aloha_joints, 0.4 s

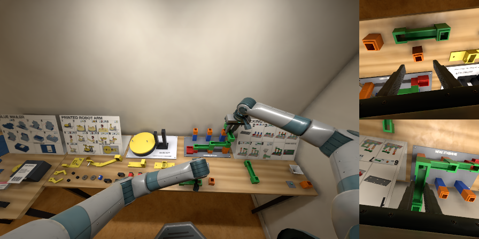R joints 62 54 -72 97 65 -79 48, 648 -376 194, 19 -1 -98, 10 99 1, 24. L joints 32 2 -76 104 8 -103 76, 467 -110 82, 42 -2 -91, 5 100 0, 78. Torso joints 885. Base. Camera 139 -8 814, 72 -4 -69, -6 -100 0
[0.567, 0.035, -1.326, 1.817, 0.143, -1.793, 1.318, 0.61, 1.086, 0.943, -1.264, 1.695, 1.139, -1.373, 0.839, 0.19, 0.885, 0.000, 0.000, 0.000]

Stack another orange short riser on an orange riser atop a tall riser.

[0.567, 0.035, -1.326, 1.817, 0.144, -1.792, 1.318, 0.61, 1.084, 0.928, -1.264, 1.656, 1.125, -1.358, 0.818, 0.01, 0.885, 0.000, 0.000, 0.000]
